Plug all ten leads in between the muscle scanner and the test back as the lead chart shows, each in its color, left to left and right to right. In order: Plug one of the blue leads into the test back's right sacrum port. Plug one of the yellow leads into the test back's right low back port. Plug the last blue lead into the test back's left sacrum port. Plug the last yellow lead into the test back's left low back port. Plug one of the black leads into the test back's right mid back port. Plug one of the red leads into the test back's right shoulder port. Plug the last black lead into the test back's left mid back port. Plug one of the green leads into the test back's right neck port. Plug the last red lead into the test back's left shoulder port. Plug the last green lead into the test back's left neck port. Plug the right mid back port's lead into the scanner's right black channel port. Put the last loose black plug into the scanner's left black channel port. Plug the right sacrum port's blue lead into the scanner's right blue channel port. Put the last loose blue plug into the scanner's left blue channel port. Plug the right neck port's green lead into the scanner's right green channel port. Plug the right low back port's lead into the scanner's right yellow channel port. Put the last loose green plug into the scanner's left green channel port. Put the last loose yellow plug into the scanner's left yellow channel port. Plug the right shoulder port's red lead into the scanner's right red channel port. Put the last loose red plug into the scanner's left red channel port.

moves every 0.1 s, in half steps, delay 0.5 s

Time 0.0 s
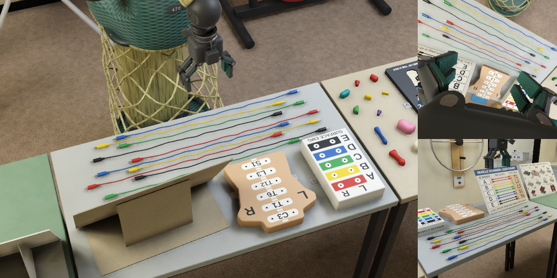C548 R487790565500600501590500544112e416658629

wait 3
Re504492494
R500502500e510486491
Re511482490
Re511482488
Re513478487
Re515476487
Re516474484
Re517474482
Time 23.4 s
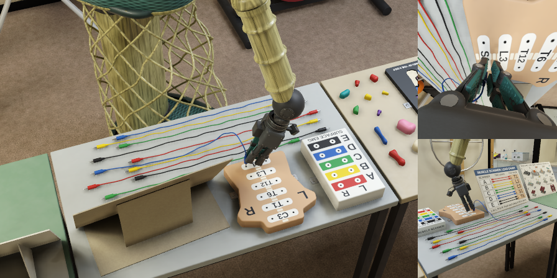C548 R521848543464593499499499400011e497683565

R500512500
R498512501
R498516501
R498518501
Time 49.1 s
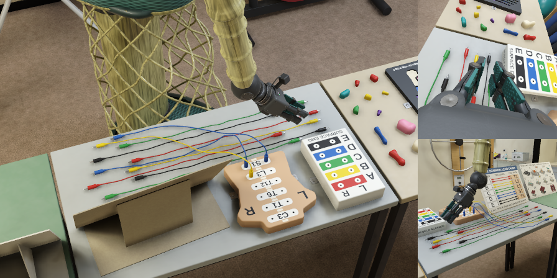C548 R556844586577560521526500404020e486693553

R513520508
R504508505
hold
hold
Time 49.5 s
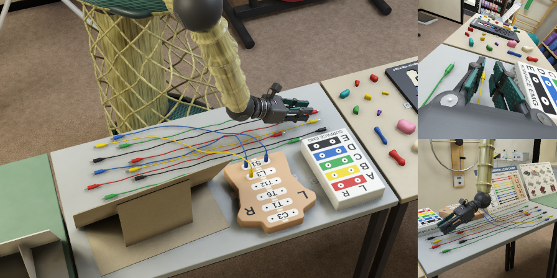C548 R562853594588536530532500405020e485718545

hold
R504502499
R508504498499502498500
R508506498
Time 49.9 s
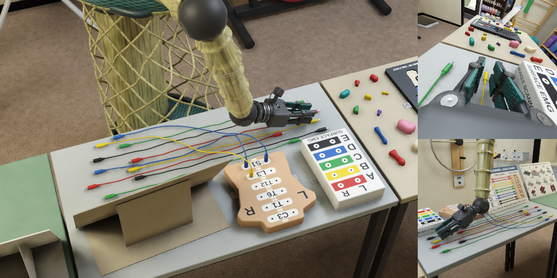C548 R564855595588535530532500405020e486721545

R506508500
R505508503
R505508503
R507506502
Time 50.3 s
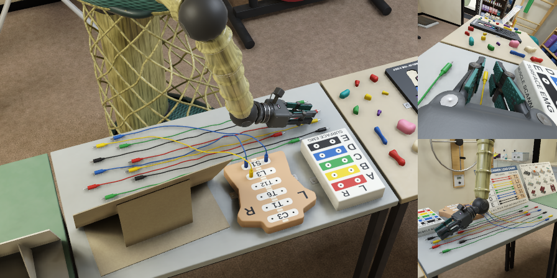C548 R565856594589535530532500405020e487722545

R507506502
R504506501
R504508501
R507508502
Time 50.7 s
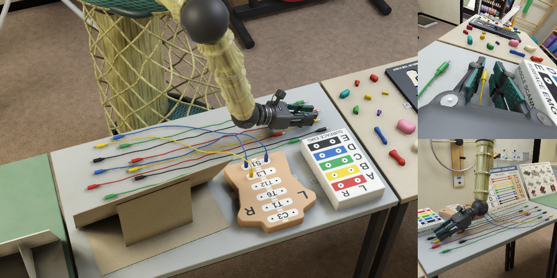C548 R566858594589535530532500405020e488724545

R507506502
R500500500
R498500501
hold
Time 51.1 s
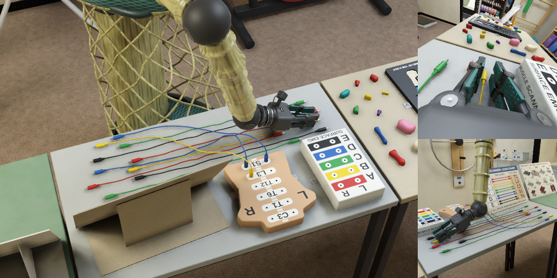C548 R567859594589535530532500405020e489725546

hold
hold
hold
R501500502500500500480
hold
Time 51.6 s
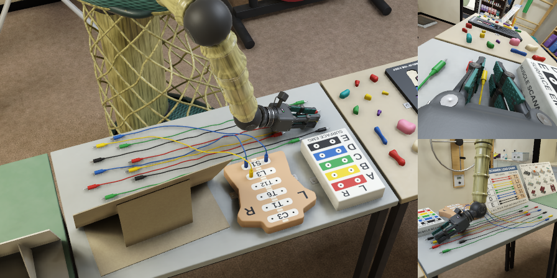C548 R568860594589535530532500405020e489726546

hold
R500500500
hold
R498486501
R497464499
R495446491495502512500e471432495
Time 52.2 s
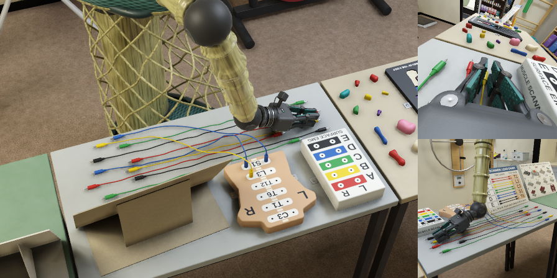C548 R568860594589535530532500405011e489726546

R493436483492506528500e475392508
R484436478490508539500e493364532
R474442466486510547500e506350553
R468450454485512551500
R461460443486512555500
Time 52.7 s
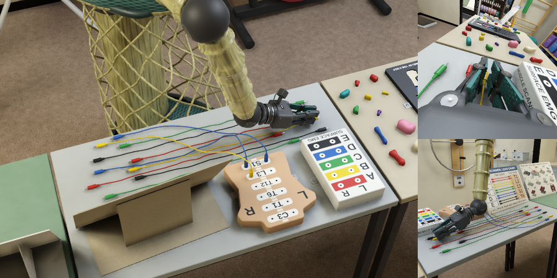C548 R567853593588538528531500405011e486718545

R454470435487512559500
R451478432488514561500
R448484431488514561500
R450488430490512560500
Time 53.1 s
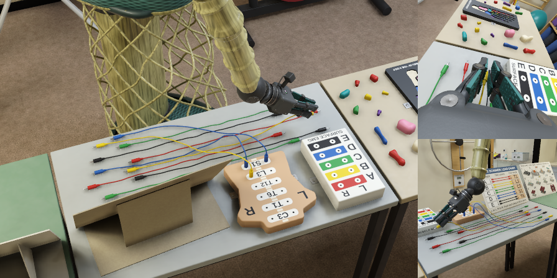C548 R562841586573566518524500403011e485688554

R451494427492512559500e510486518
R453498425492514561500e523504514
R459502425494514561500e537522509
R467508423494512561500
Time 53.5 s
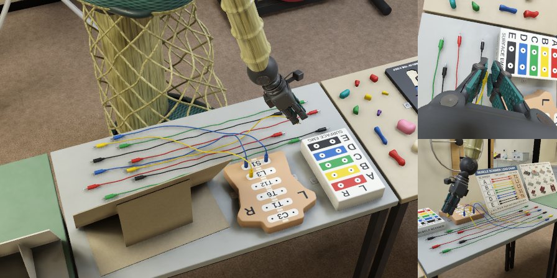C548 R551836572539592506515501401011e487669567

R478516425497510556500
R493532433498508540500
R506544446497506524500e536574482
R508546466e524560484
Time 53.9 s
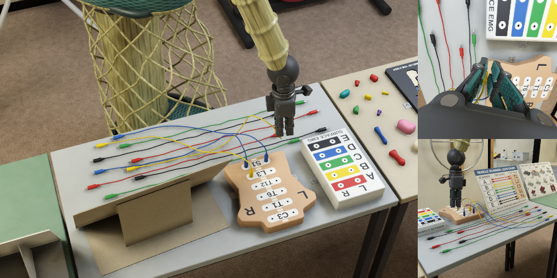C548 R540835556496600500505501400011e489669568

R506536486499500503500e517536493
R503518497
hold
hold
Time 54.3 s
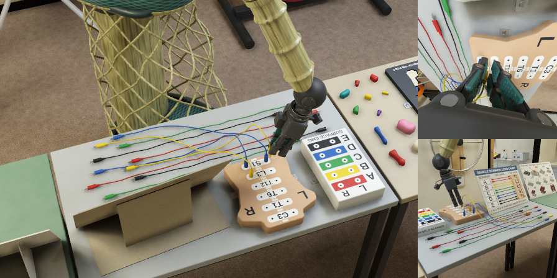C548 R538840542467595501499501400011e497680567

hold
hold
R501504502
R501508502501500502500
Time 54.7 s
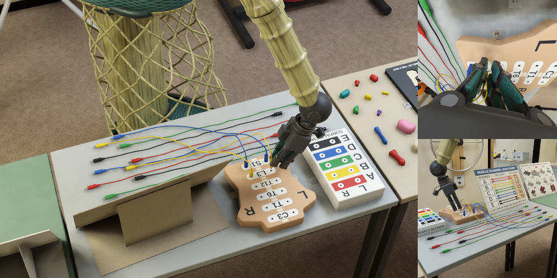C548 R539846539465594500499500400011e501689565

R500510500
R500510500
R501510502
R501510502
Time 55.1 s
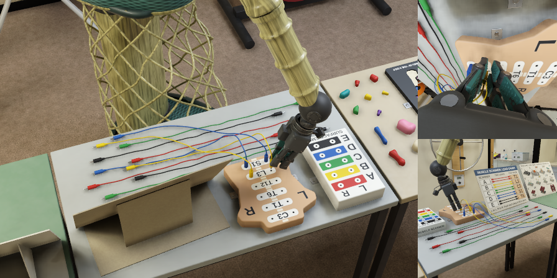C548 R539847539465594500499500400011e501689565

R500510500
R500510500
R500512500
R500514500
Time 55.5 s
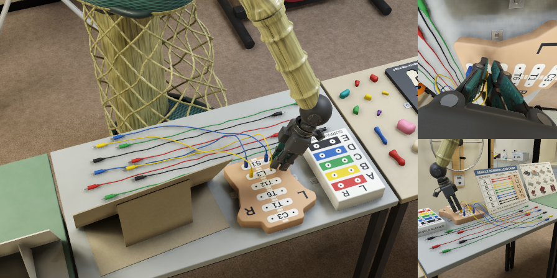C548 R539849539464593501499500400011e502691564

R500516500
R498518501
R498518501
R500500500500500500500
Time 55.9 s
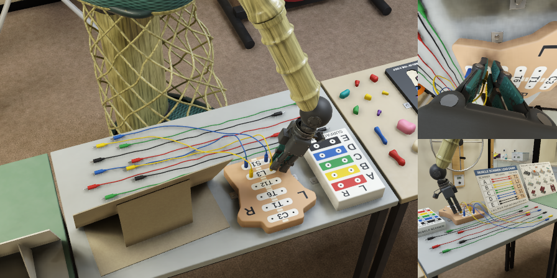C548 R539851539464593501498500400011e503693564

R500500500499500498500
hold
hold
hold
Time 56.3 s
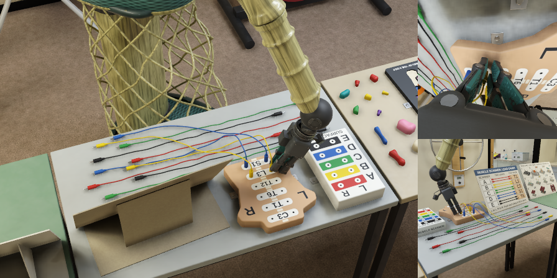C548 R539852539463593501499500400011e503695564

hold
R500500500500500500514
R500500500499500498509
hold
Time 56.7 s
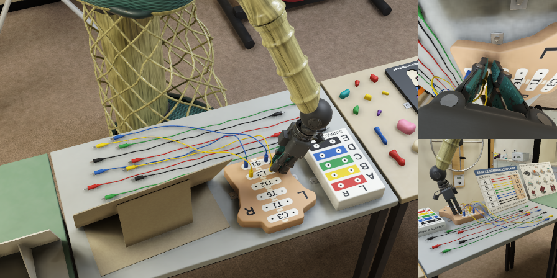C548 R539852539464593500499500400011e503694564

hold
R501496502
R509482503
R520462508
R523446526501496489500
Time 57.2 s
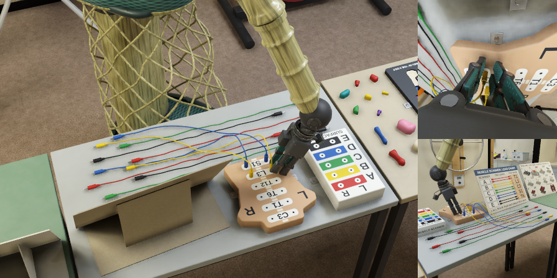C548 R539852539464593500498500400020e503694564

R519438546500494475500e459422511
R506450563501492458500e441414506
R492470574502488447500
R485488576504486442500
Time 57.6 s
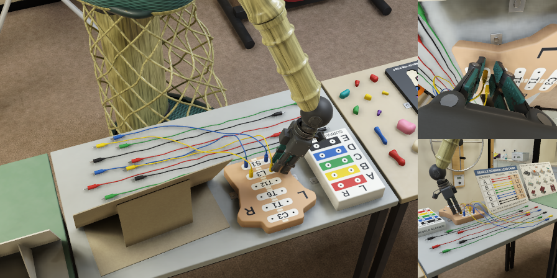C548 R541849540464593500498500400020e502691564

R483498577506486441500
R480504576509488443500
R480506576509488444500
R480510576509488444500e496520482
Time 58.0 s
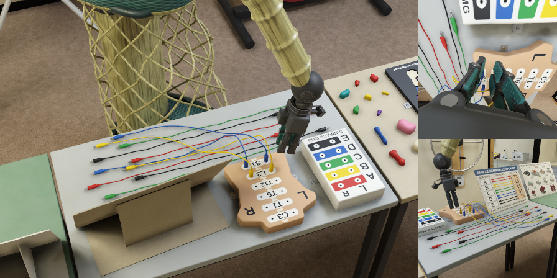C548 R543838552493600499505499400020e491674566

R480516576511488442500e476554447
R477522573513486441500e454586416
R477522573514486441500e436614401
R483524573517486442500e430636401
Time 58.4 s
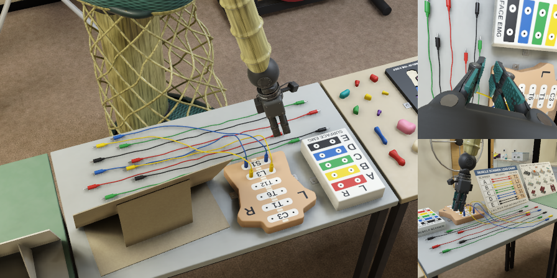C548 R539838569535594505515500401020e486668567

R487528571518488444500
R491534564514490451500
R498544558511492463500
R507548546507494477500
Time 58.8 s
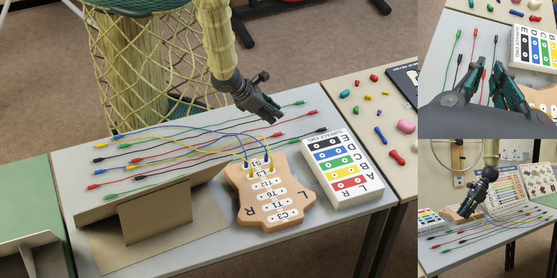C548 R535842585570570517524500403020e479684553

R516544529
R515530514501498497500
R506514506
hold
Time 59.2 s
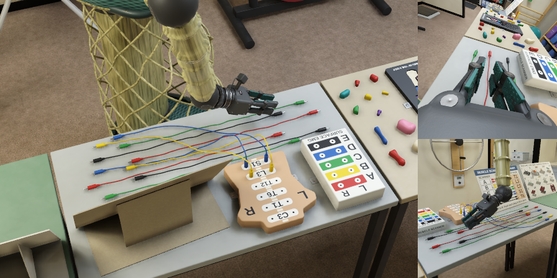C548 R533849600587539529531500405020e470714539

hold
hold
hold
R504504499500502500500
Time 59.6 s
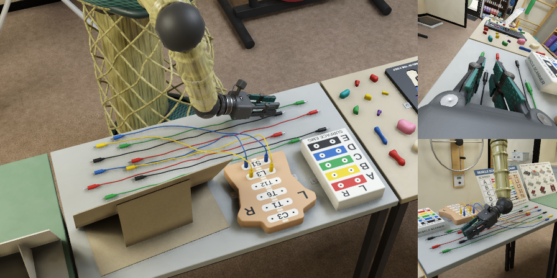C548 R536855604589535531533500406020e473724539

R508506498
R508508498501502502500
R506508500
R505506503
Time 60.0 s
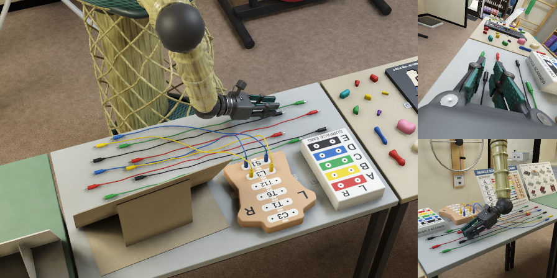C548 R536855603589535531533500406020e473724539

R505506503
R505506503
R507508502
R507508502
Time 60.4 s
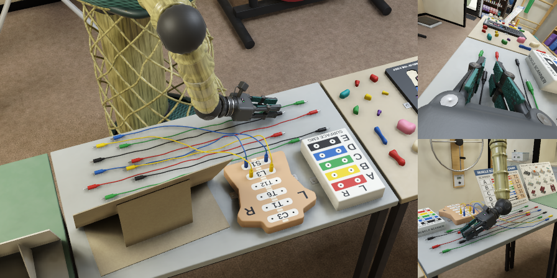C548 R537857603589535530531501405020e474726539

R505508503
R504506501
R504506501
R501500502
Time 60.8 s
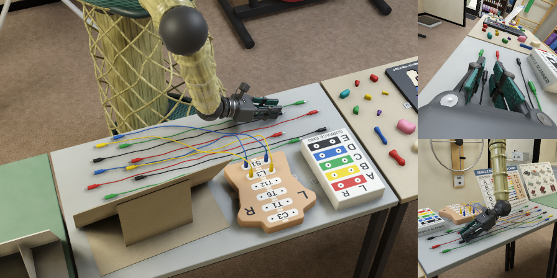C548 R539859603589535530531501405020e475727539

hold
hold
R500500500
hold
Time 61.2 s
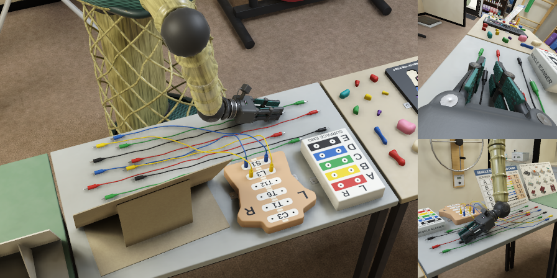C548 R539860603589535530532501405020e476728539

hold
R500500500500500500490
R500500500500500500490
R500500500500500500483
hold
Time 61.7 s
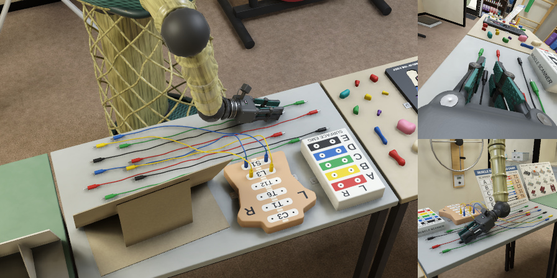C548 R539860603589535530532501405020e476728539

hold
hold
R500490500
R500470500
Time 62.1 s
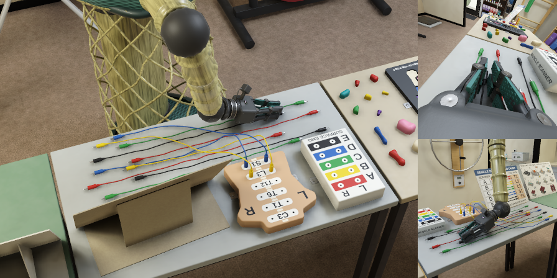C548 R539860603589535530532501405011e476728539

R498448494497500503500e468446493
R497430484495502512500e455414496
R496422476493504519500
R496430468492506526500
R496440461491508532500
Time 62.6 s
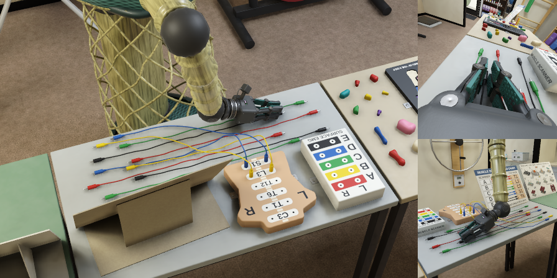C548 R539858603589535530531501405011e475726539

R495442458490508535500
R490444442490508539500
R488448424489510544500
R485454408489512550500
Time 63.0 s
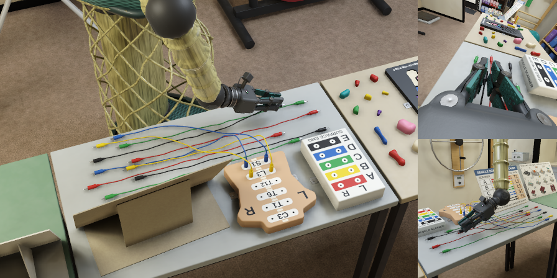C548 R538843599585545526529500404011e467703541

R481462395488512554500
R480470387489512556500
R479480383489512558500
R480490380489512558500e491500497
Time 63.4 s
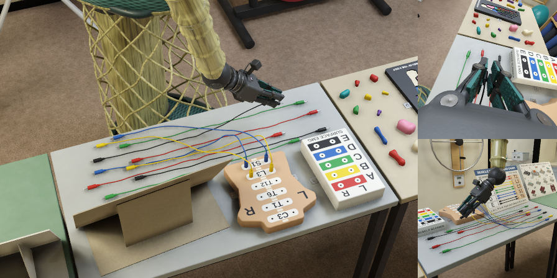C548 R536831587571568518524501403011e466674553

R484498379491512557500e527514500
R490508384493512557500e558530498
R490518385493512557500e584546498
R496534390494512554500e604566498
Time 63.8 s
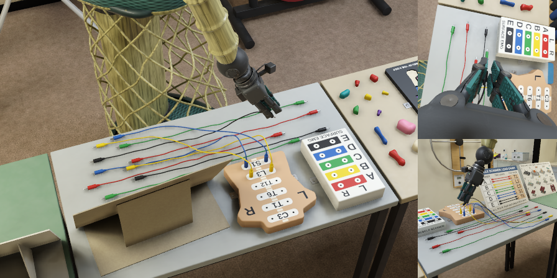C548 R532824564540591507515501401011e457661559

R503550400496512552500e615590497
R512562419496508541500e601598495
R516570440499504521500e571590492
R516566463
